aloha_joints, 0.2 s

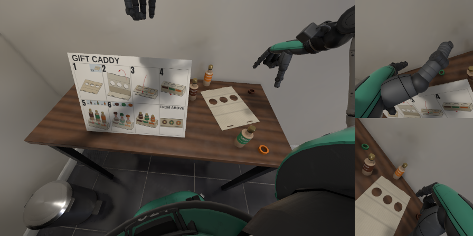R joints 7 51 36 118 60 -98 2, 413 -460 221, 0 0 -100, 100 0 0, 72, tips 15 -12 123, 15 105 124, 6 44 74, -10 40 66, -22 38 60. L joints 113 10 -77 88 70 -98 75, 490 -80 355, 0 0 -100, -100 0 0, 82, tips 116 -44 46, 25 -136 106, 4 -145 109, -16 -134 108, -13 -28 77. Torso joints 263. Base. Camera 120 -24 488, 57 -20 -80, -29 -96 3
[1.969, 0.171, -1.343, 1.542, 1.215, -1.717, 1.306, 0.85, 0.116, -0.044, 0.046, 0.025, -0.136, 0.106, 0.004, -0.145, 0.109, -0.016, -0.134, 0.108, -0.013, -0.028, 0.077, 0.119, 0.893, 0.636, 2.054, 1.047, -1.716, 0.033, 0.75, 0.015, -0.012, 0.123, 0.015, 0.105, 0.124, 0.006, 0.044, 0.074, -0.010, 0.040, 0.066, -0.022, 0.038, 0.060, 0.263, 0.000, 0.000, 0.000]

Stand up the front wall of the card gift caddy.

[1.968, 0.164, -1.340, 1.545, 1.217, -1.713, 1.300, 0.85, 0.116, -0.044, 0.046, 0.025, -0.137, 0.104, 0.004, -0.145, 0.109, -0.016, -0.134, 0.108, -0.011, -0.030, 0.075, 0.118, 0.892, 0.634, 2.049, 1.056, -1.712, 0.016, 0.68, 0.015, -0.007, 0.125, 0.015, 0.094, 0.126, 0.006, 0.043, 0.074, -0.010, 0.040, 0.067, -0.021, 0.038, 0.060, 0.263, 0.000, 0.000, 0.000]
